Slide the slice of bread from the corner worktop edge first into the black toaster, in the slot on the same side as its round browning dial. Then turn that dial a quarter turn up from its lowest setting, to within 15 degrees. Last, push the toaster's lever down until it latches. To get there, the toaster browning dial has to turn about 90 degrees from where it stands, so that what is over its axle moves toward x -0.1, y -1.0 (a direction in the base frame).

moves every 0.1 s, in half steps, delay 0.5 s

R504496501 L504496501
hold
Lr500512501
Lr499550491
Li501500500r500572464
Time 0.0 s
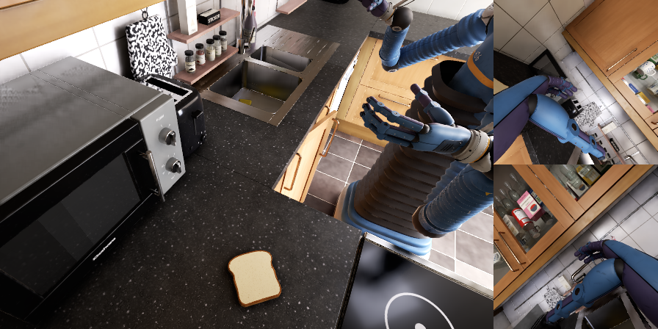C547 R609573533418486445451467581116t515473639i523611642m506611642r489611637e720670616 L580575367450485585586499550116t515527639i523389642m506389642r489389637e671693369

Lr502560437
Lr502527446
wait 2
L501496501r500500498
L496496499494502500500t500497501i500504500m500504500
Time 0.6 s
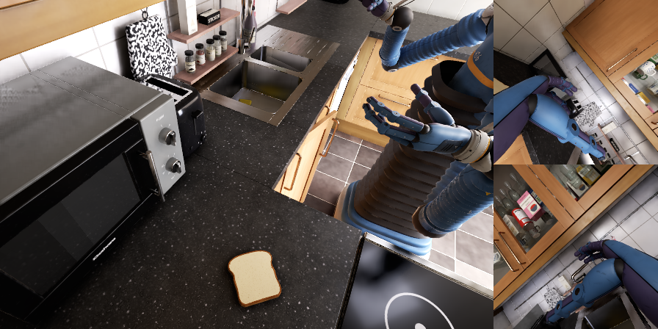C547 R609573533418486445451467581116t515473639i523611642m506611642r489611637e720670616 L580575367450485585586499550116t515527639i524389642m506389642r490455613e671693369

L487494496489502500500t500494502i500507500m500507500
R503498500 L473494493480504503500t500491502i500510500m500510500
L461494491472508502500t500489502i500510500m500510500
L453494489467510501500t500490503i500510500m500511500
L452492488465508501500t500490502i500510500m500511500
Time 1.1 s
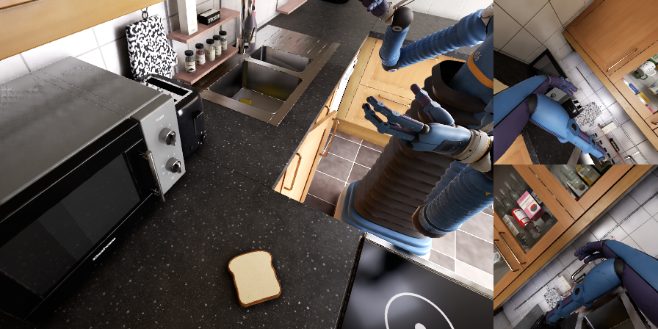C547 R609573533418486445451467581116t515473639i523611642m506611642r489611637e720670616 L580575367450486585586499550116t515527639i524389642m506389642r491469571e671693369

L452492488463508502500t500489500i500511500m500511500
L451492489463508502500t500489499i500511500m500510500
L451492489465508501500i500511500m500510500
L451492489463508499500t500498497i500510500m500510500
L451494492462508501500t500495498i500510500m500511500
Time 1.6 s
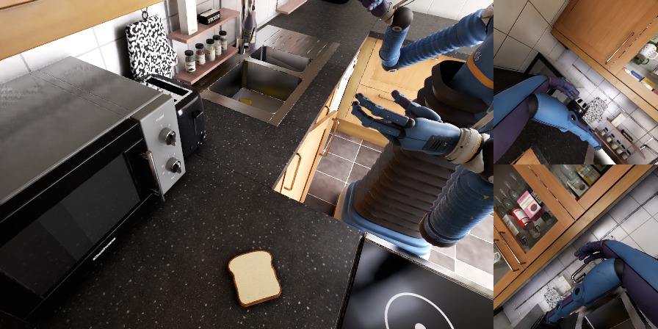C547 R609573533418486445451467581116t515473639i523611642m506611642r489611637e720670616 L569576364456508590590512543089t515511644i524407642m506407642r491469571e666683353

L451492492463508502500t500495500i500510500m500511500
L451492492463508502500t500491501i500511500m500511500
L451492489465508501500t500491501i500505500m500505500
L452494491465508501500t500490501i500504500m500503500
L451494492463508502500t500490501
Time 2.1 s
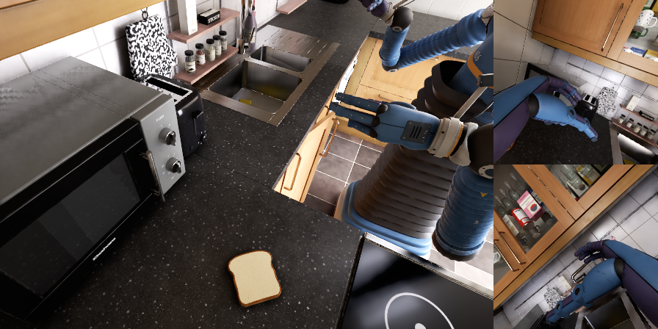C547 R609573533418486445451467581116t515473639i523611642m506611642r489611637e720670616 L557576361463534586592524530065t515502643i524423642m506422642r491469571e661670340

L449492494463508502500t500495500
L449492494463508502500t500499500
L452494494463508502500t500497500i499502499m500503499r500500499
L452494494463510502500t500499500i499500500m500501500r501500500
L452494494466510502500t500497501i500501500
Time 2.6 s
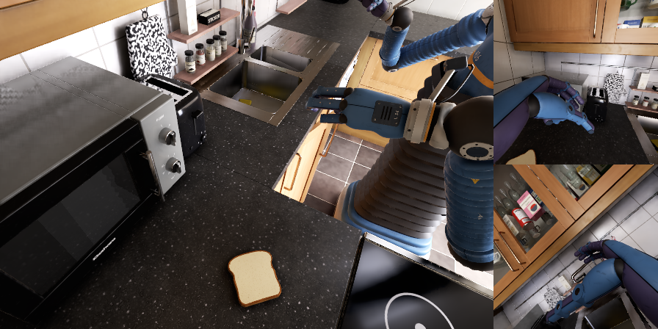C547 R609573533418486445451467581116t515473639i523611642m506611642r489611637e720670616 L543577358469561573594532513039t515488644i524434642m506434642r491469571e655653326

L453494495465508504500t500499500i501499500r500500501
L452496496463508502500
L452494496463508502500i500499500
L453494495466508502500
L459496495469508502500
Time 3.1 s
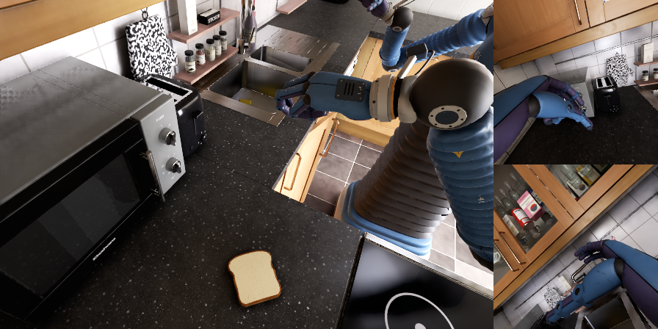C547 R609573533418486445451467581116t515473639i523611642m506611642r489611637e721670616 L529578355474582552594535492032t515483644i523436642m506436642r492469570e650632316

L472496497476506501500
L482496498484502501500
hold
L500494500497500503500
L504496501
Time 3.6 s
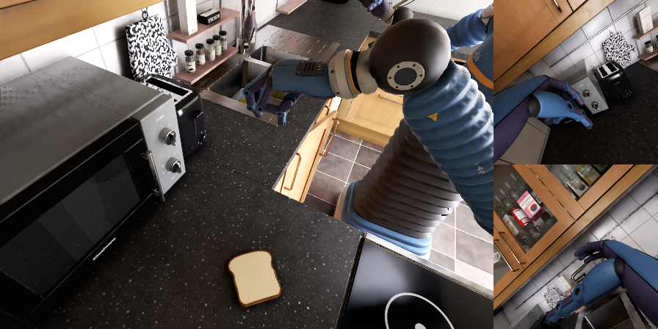C547 R609573533418486445451467581116t515473639i523611642m506611642r489611637e721670616 L516579352476594525592530474032t515482644i524435642m506436642r491469571e646609309

hold
hold
hold
hold
L506492503
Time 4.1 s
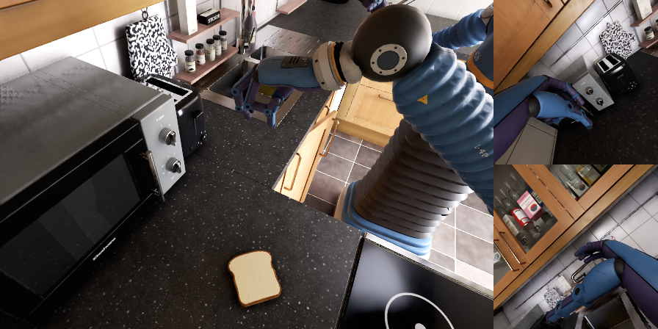C547 R609573533418486445451467581116t515473639i523611642m506611642r489611637e721670616 L512579351476596516591528469032t515482644i524435642m506436642r491469571e646598307

L508490503
hold
hold
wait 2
L501496504500502500500
L498496507499502501500
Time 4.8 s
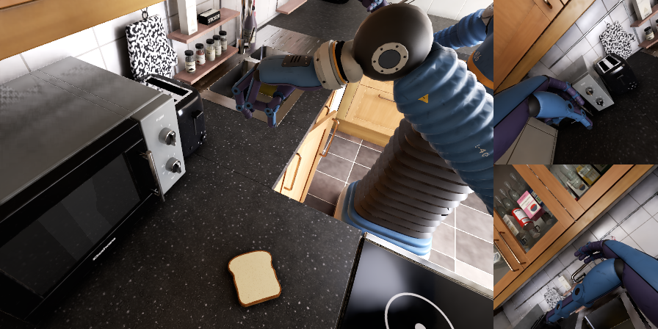C547 R609573533418486445451467581116t515473639i523611642m506611642r489611637e721670616 L512578351476596516591528470032t515482644i524435642m506436642r491469571e646598307

L497498511496502501500
L494502514493504501500e497488500
L491504517491506503500e493484501
L490506518491506503500e494478500
L490506518489506503500e494474500
L488508517487506504500
L488514514486508505500
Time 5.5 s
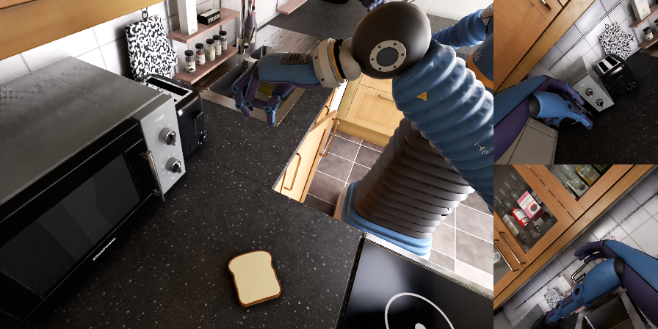C547 R609573533418486445451467581116t515473639i523611642m506611642r489611637e721670616 L511579352475596515590528468032t515482644i524435642m506436642r491469571e646596306

L487516510484508504500e500468497
L489520505484506504500e500468497
L492520497484506504500e506468494
L493528490483506503500e509470492
L496528479483506503500e514470492
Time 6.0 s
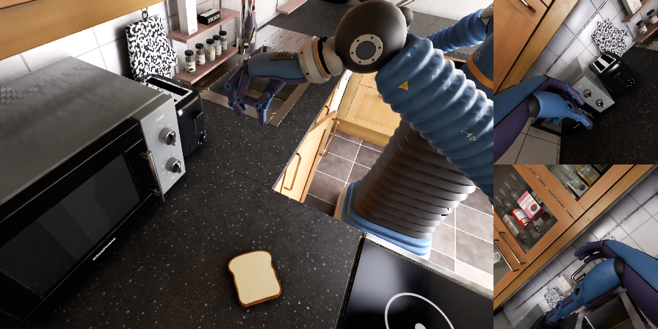C547 R609573533418486445451467581116t515473639i523611642m506611642r489611637e721670616 L507582356474596506588526460032t515482644i524435642m506436642r491469571e645589306

L499532470483506503500e514472492
L502536465483504503500e517470489
L505538456483502503500e521472488
L511540448484502501500e524482488
L514540439484502501500e528484486
